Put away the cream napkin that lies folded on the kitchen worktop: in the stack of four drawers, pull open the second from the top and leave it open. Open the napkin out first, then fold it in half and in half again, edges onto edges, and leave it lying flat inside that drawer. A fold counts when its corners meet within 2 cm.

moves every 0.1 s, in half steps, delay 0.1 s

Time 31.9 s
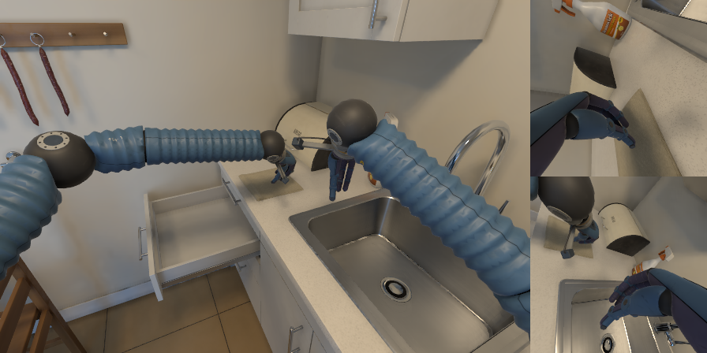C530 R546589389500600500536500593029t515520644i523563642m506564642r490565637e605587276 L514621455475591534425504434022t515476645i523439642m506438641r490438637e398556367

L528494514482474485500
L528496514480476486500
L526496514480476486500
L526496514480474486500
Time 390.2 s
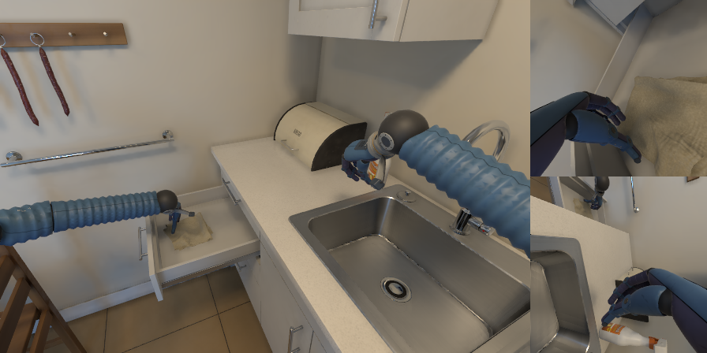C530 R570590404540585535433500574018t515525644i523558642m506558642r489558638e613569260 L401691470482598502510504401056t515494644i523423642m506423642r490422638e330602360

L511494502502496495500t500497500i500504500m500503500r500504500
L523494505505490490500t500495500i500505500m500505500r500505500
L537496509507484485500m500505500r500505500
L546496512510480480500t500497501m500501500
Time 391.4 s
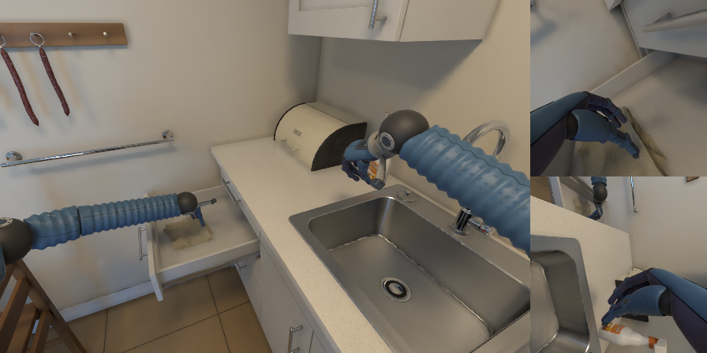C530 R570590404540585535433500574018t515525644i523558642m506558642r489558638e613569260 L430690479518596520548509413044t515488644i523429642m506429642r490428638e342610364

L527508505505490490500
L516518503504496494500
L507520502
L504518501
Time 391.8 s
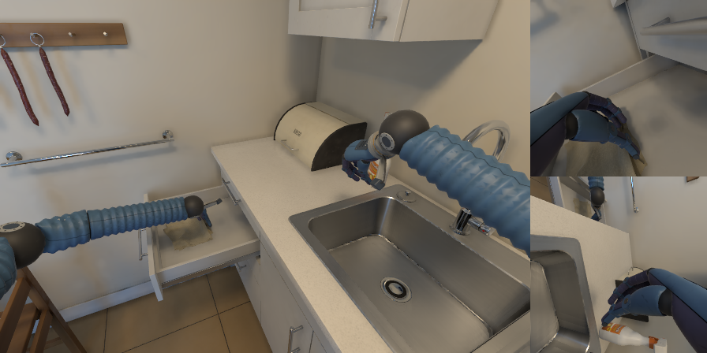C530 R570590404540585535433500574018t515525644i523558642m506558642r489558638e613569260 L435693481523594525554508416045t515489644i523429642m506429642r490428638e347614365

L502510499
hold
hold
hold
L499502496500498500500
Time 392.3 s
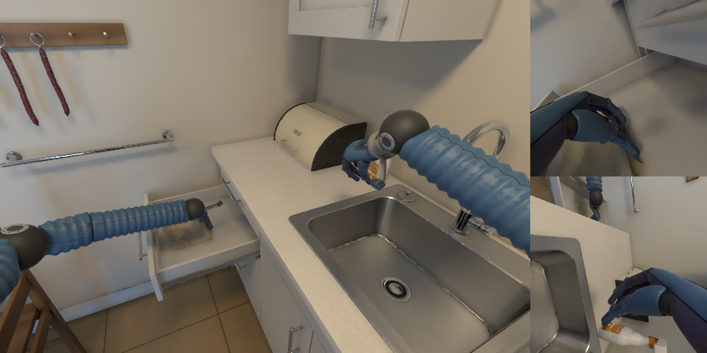C530 R570590404540585535433500574018t515525644i523558642m506558642r489558638e613569260 L436696481523594525554509416045t515489644i523429642m506429642r490428638e348616365

L498506494500496500500e514504504
L498508494502494499500
L498504494502494499500
L498506494
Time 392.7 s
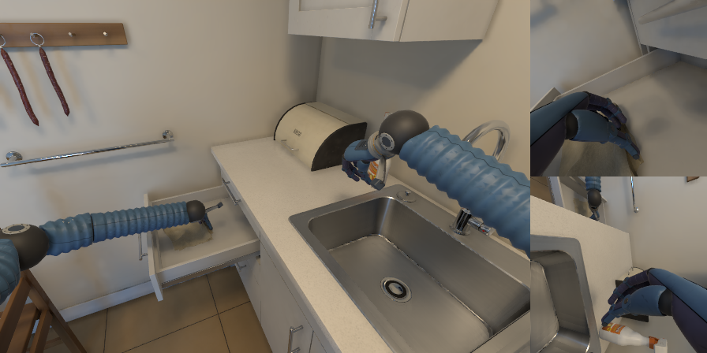C530 R570590404540585535433500574018t515525644i523558642m506558642r489558638e613570260 L435698480523594526557509418045t515489644i523429642m506429642r490428638e349616365

L496504495500496500500
L496506495502494499500
L498506494
hold
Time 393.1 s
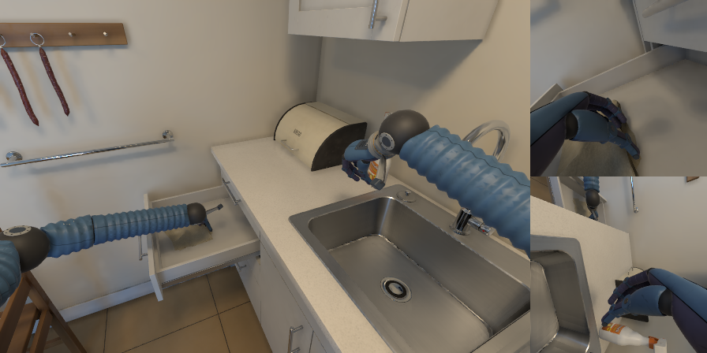C530 R570589404540585535433500574018t515525644i523558642m506558642r489558638e613570260 L435700480522594527559509420045t515489644i523429642m506429642r490428638e349617365

hold
hold
hold
L498498501r500499500
L497500503
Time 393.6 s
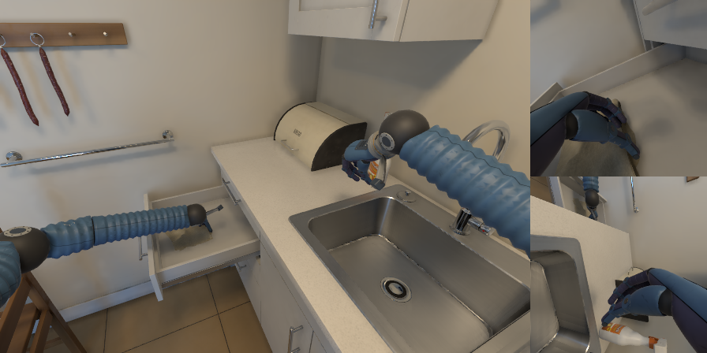C530 R570590404540585535433500574018t515525644i523558642m506558642r489558638e613570260 L435700479522594528560509420045t515489644i523429642m506429642r490428638e349618365

hold
L500500500
L499500498
L499500498r500501500
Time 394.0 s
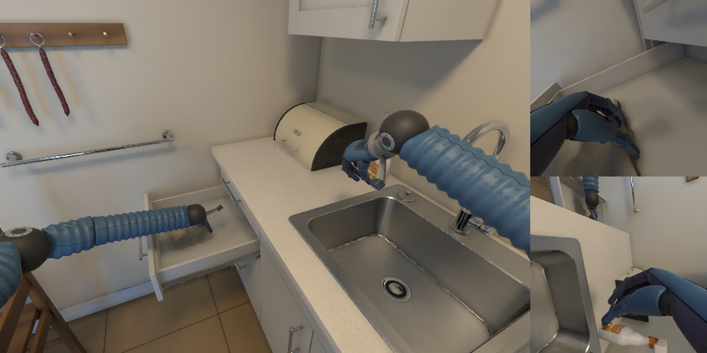C530 R570590404540585535433500574018t515525644i523558642m506558642r489558638e613570260 L434701480522594527560509420045t515489644i523429642m506429642r490427638e349618365

L499500498
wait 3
L501502497
hold
Lt499500500
L500502500500498500500t499500500
hold
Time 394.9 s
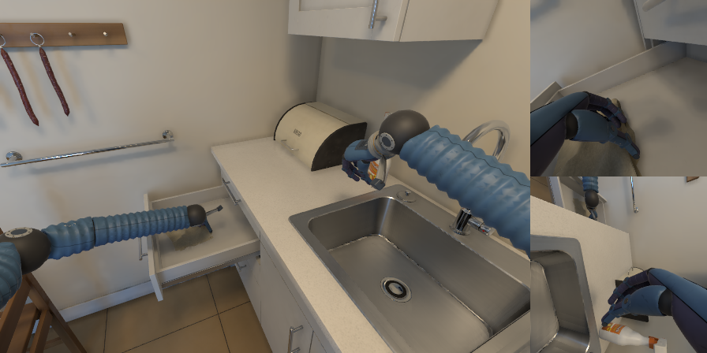C530 R570590404540585535433500574018t515525644i523558642m506558642r489558638e613570260 L434701480522594527560509420045t515489644i523429642m506429642r490428638e349618365

L499504498500500500500
hold
hold
hold
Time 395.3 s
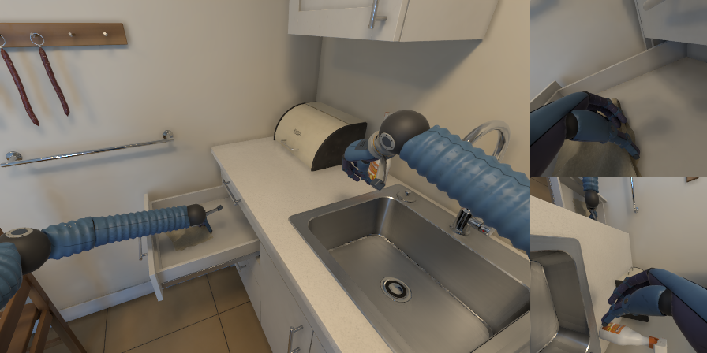C530 R570590404540585535433500574018t515525644i523558642m506558642r489558638e613570260 L434701480523594527560508420045t515489644i523429642m506429642r490428638e349619365

L499504498497500499500
L498504501494500496500t499502500i500498500m500498500r500498500
L497506503t499503500i500497500r500497500
L497504503499502498500i500498500
L497504503500504500500t499505499i500497500m500495500r500494500
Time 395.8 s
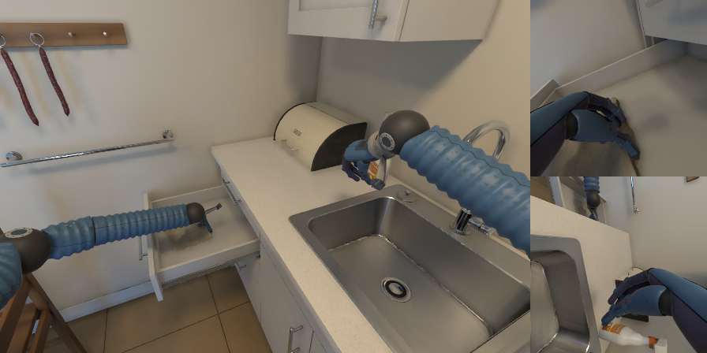C530 R570590404540585535433500574018t515525644i523558642m506558642r489558638e613570260 L434701481525594525560505420048t515490644i523427642m506428642r490428637e349619365

L497506503t499503499i500498500
L497504503500504500500t499506499i500495500m500493501r500492500
L496504501500504500500t499506499m500494501r499493501
L496504501t500506499m500495501r499494501
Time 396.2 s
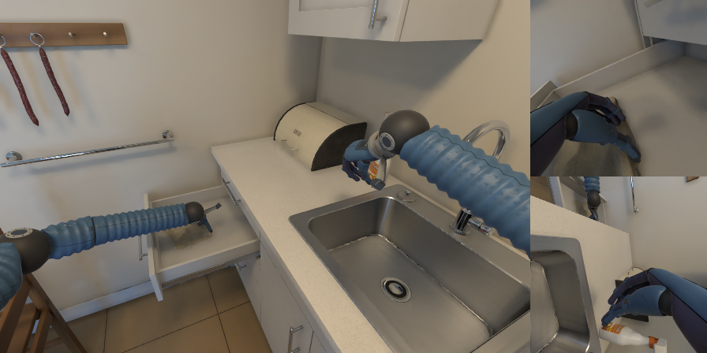C530 R570590404540585535433500574018t515525644i523558642m506558642r489558638e613570260 L434701482526594524558505419055t514494644i523424642m506423642r490422637e349619365

hold
hold
Lt500497501i500502500m499500500r500502501
Lt500495501i500503500m500501500r500504501
L498504501500502500500t500496501i500501500r500503500
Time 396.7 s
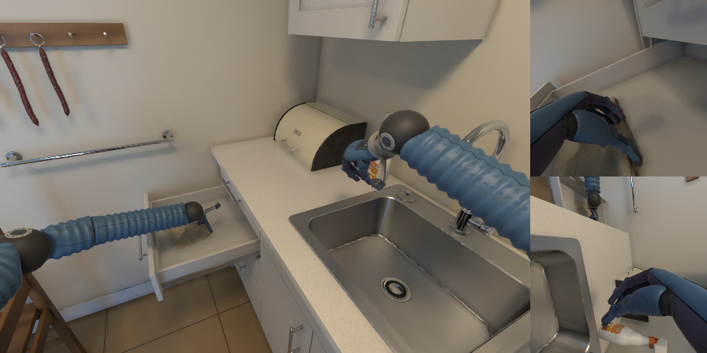C530 R570590404540585535433500574018t515525644i523558642m506558642r489558638e613570260 L434701482526594524557505418062t515497643i523422642m506419642r489420637e349619365

Lt500501500i500497500m500499500r500499500
L496506501500502500500t500504499i500494500m500497500r500495500
L497504503500504500500t500502499i500497500m500499500r500497500
L497504503t499505499i500496500m500496500r500494500
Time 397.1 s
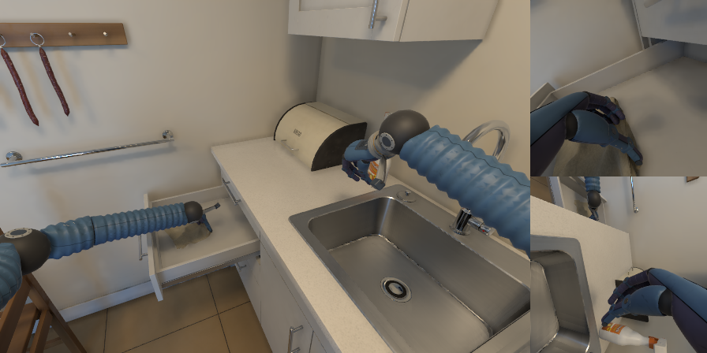C530 R570590404540585535433500574018t515525644i523558642m506558642r489558638e613570260 L433702483526594523556505417064t516498643i523419642m506419642r490420637e349619365

L497504503500504500500t499504499i500499500m500497500r500495501
L497504503t499507498i500496500m500493500r500491501
L497504503500502500500t499507498i500496500m500493501r499491501
L498504501500502500500t499507498m500493501
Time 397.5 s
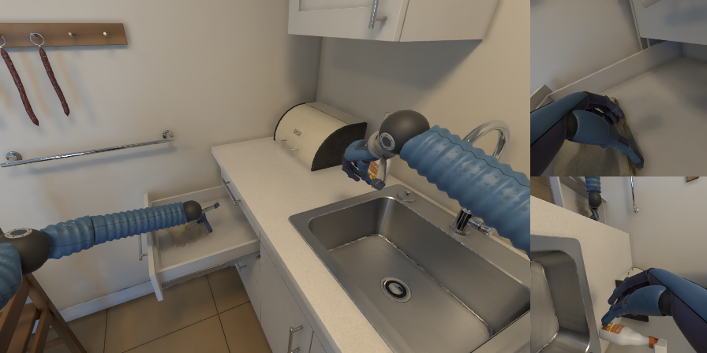C530 R570590404540585535433500574018t515525644i523558642m506558642r489558638e613570260 L433702484526594523554505416071t515501642i523416642m506415641r490415637e349619365

Lr499494500
Lt499505499
hold
Lt499500500i500501500r500500501
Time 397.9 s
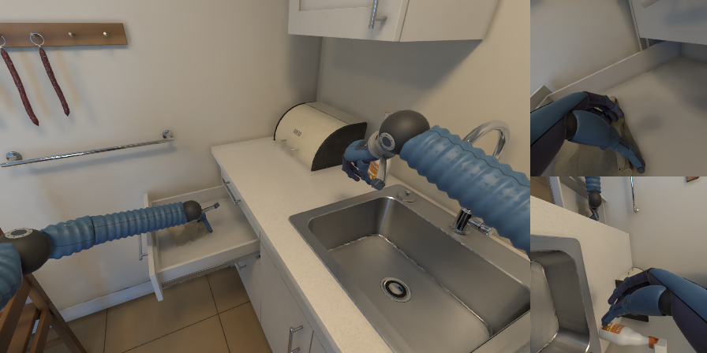C530 R570590404540585535433500574018t515525644i523558642m506558642r489558638e613570260 L433702484526594523554505416079t515507641i523414642m506411642r490409637e349619365

Lt500493502i500503500m500501500r500505500
L499500498t500489503i499506500m500503500r500508500
L499496498t500488503
L499490498i500504500m500503500r500506500
L499486496i500503500m500503500r500505500
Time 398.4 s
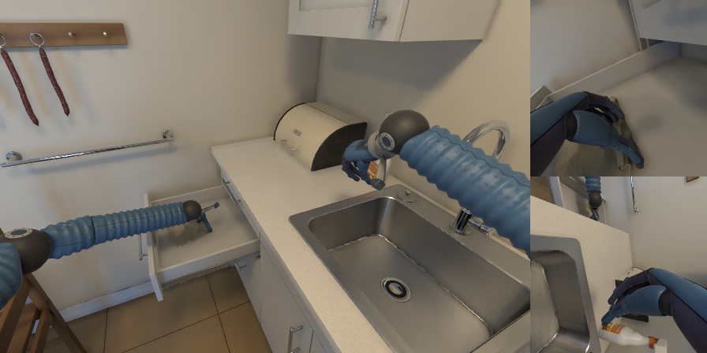C530 R570590404540585535433500574018t515525644i523558642m506558642r489558638e613570260 L433701484526594523554505416068t515499644i522419642m506413642r490416637e349619365

L499478496t500499500m500504500r500505500
L499470496t500501499r500505500e506488504
L499464498m500502500
L497462499t500503499r500499500
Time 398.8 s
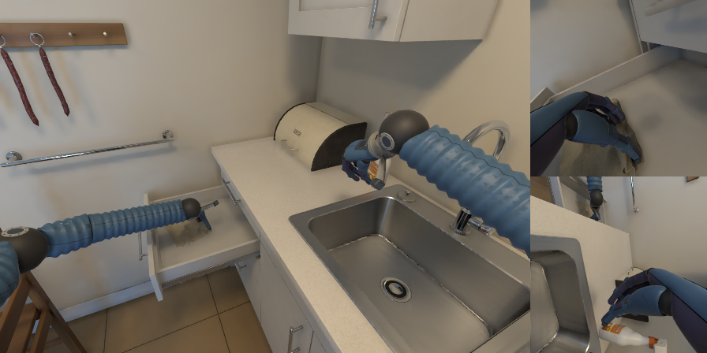C530 R570589404540585535433500574018t515525644i523558642m506558642r489558638e613570260 L433698484526594523554505416060t515495644i522422642m506417642r490422637e348617365

L492468494499502503500t500499500i501502500m500503500r500499500
L487468492498504505500m500505500
L477474489495510510500t500499500i500501500m501500500r500501500
L465484485493514517500t500495501i500503500m500501500r499500500
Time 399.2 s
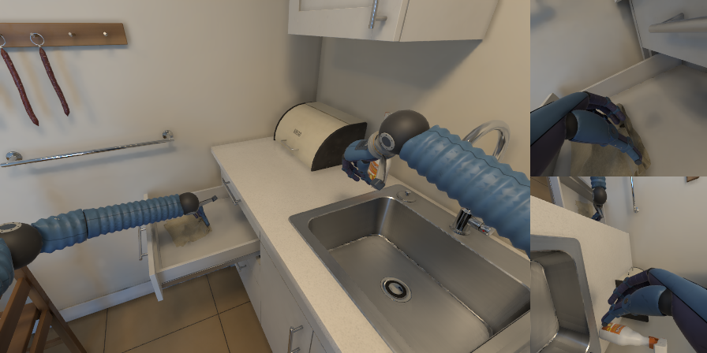C530 R570590404540585535433500574018t515525644i523558642m506558642r489558638e613570260 L431692483525594521552505415059t515495644i523423642m506420642r490422637e345614364

L459492480493518522500t500499500i499500500m500502500
L454496478491522522500t500498501i500502500m500502500e485482499
L450496479491522522500t500502499i500498500m500502500
L452494478491522524500r501500500
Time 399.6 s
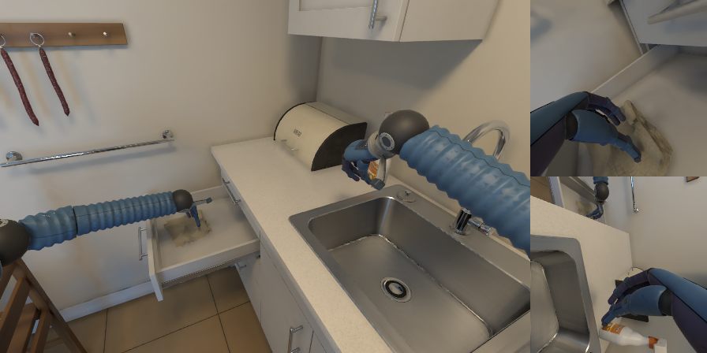C530 R570590404540585535433500574018t515525644i523558642m506558642r489558638e613570260 L422690479514598514540507409055t515493644i523424642m506422642r489422637e340609363

L452496476489522525500
L454494476489522525500
L454494478491520524500
L457496479491518522500
